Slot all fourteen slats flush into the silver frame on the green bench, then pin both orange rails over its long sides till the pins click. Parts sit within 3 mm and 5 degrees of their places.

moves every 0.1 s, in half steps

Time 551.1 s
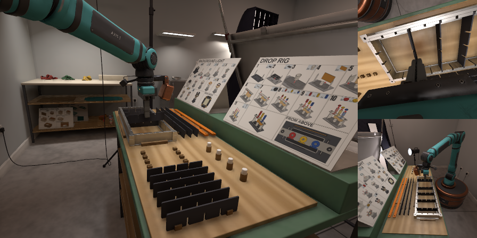C516 R468556442504600502463500593002

hold
R501502498501500498500
R501506498
R499510497
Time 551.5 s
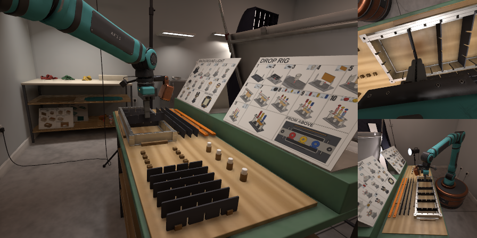C516 R468557442505600502463500593002

R499510497
R497506497
R495502496
R495502496499500504500
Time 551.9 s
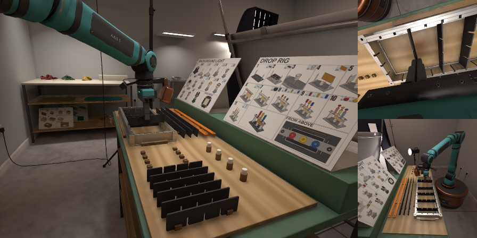C516 R468558442505600502463500593002

R499504497497500507500
R501510498496500509500
R503514499
R501518496
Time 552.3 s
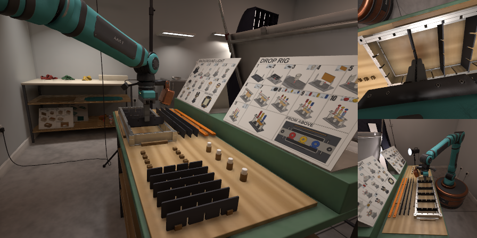C516 R468561442501600500463500593002

R501520498
R499522497
R499524497
R499522497
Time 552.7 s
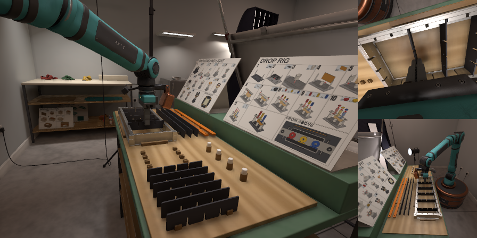C516 R468565442500600500463500593002

R501518498
R501510498
hold
hold
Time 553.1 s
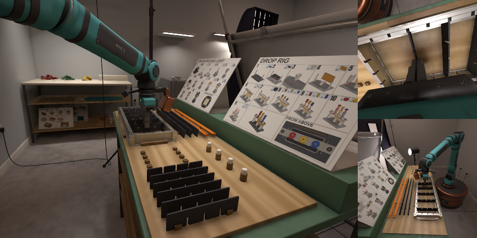C516 R468567442500600500463500593002

R499502497500500500518
hold
hold
hold
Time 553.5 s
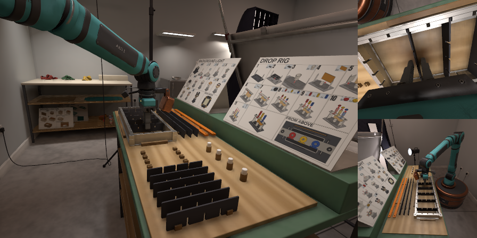C516 R468568442500600500463500593020

hold
hold
R501472498
R504446491
